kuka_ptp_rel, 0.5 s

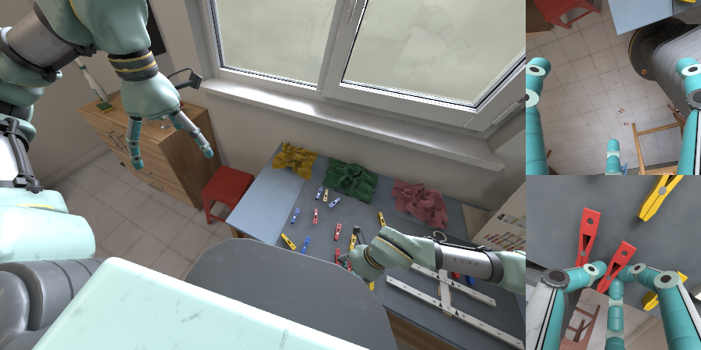R joints 66 52 -107 130 -151 85 -17, 311 -221 31, 1 3 -100, -20 -98 -3, 11, tips 0 -17 147, 9 8 143, -7 8 144. L joints 108 62 -72 125 -120 145 -79, 340 299 419, 0 0 -100, 0 -100 0, 142, tips 0 82 147, 71 -41 147, -71 -41 147. Torso joints 388. Base. Camera 99 22 679, 62 18 -76, 28 -96 0

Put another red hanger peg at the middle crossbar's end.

R: PTP_REL {A1 3.64, A2 15.88, A3 0.54, A4 -0.68, A5 9.14, A6 -6.69, A7 -14.67}
R: GRIP(0.0)
R: SET_thumb({thumb_x 0.0, thumb_y 0.1, thumb_z 0.9})
R: SET_index({index_x 4.0, index_y -2.2, index_z 1.9})
R: SET_middle({middle_x -3.8, middle_y -2.3, middle_z 0.9})
L: PTP_REL {A1 0.02, A2 -0.02, A3 0.05, A4 0.07, A5 0.04, A6 0.03, A7 0.08}
